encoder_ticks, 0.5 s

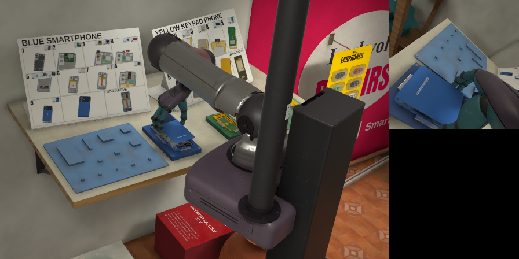R joints 7 85 -59 68 95 94 -150, 541 -228 54, 4 -1 -100, 27 96 0, 73, tips 15 3 124, 24 91 125, 6 91 125, -10 41 61, -21 40 55. Torso joints 856. Base. Camera -525 971 1042, 53 -66 -53, -75 -66 7
2131,3015,1374,2825,3131,3118,344,73,15,3,124,24,91,125,6,91,125,-10,41,61,-21,40,55,856,0,0,2048

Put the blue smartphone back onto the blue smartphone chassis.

2133,3024,1387,2830,3145,3100,330,58,16,8,124,24,88,125,6,88,125,-10,41,61,-21,40,55,856,0,0,2048
